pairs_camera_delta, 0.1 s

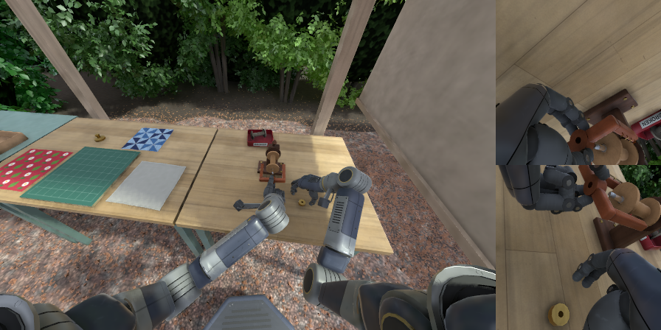R 228 134 689, 4 67 74, -70 -51 49, 64, tips 15 7 124, 24 86 126, 7 87 125, -10 40 66, -21 39 60. L 93 65 656, 16 -71 69, -10 -70 -70, 18, tips 14 -29 124, 23 -62 125, 6 -64 125, -10 -43 56, -22 -42 51. Base. Camera 637, 0 -70 -71

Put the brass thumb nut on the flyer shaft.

R: position x=+4 y=+3 z=+1 rotation rx=-2.0 ry=-0.2 rz=+2.9 grip=+1 thumb thumb_x=+0 thumb_y=-1 thumb_z=+0 index index_x=+0 index_y=+0 index_z=+0 middle middle_x=+0 middle_y=+1 middle_z=+0 ring ring_x=+0 ring_y=+0 ring_z=+0 little little_x=+0 little_y=+0 little_z=+0 | L: position x=+2 y=-6 z=+7 rotation rx=+0.0 ry=+0.3 rz=+0.4 grip=-15 thumb thumb_x=+1 thumb_y=-15 thumb_z=-4 index index_x=-1 index_y=+7 index_z=-3 middle middle_x=+0 middle_y=+10 middle_z=-4 ring ring_x=+0 ring_y=+0 ring_z=+0 little little_x=+1 little_y=+1 little_z=+1 | base forward=+0 left=+0 turn_left=+0.0
